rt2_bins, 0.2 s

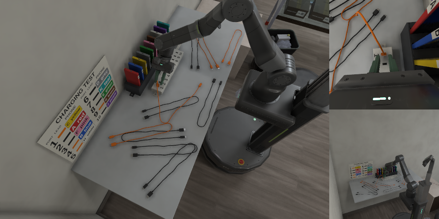R 601 212 59, 0 51 -86, 100 2 1, 24. Base. Camera 289 785 991, 20 -41 -89, -90 -44 0

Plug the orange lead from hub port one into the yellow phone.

0 129 118 148 119 129 128 200 128 128 128
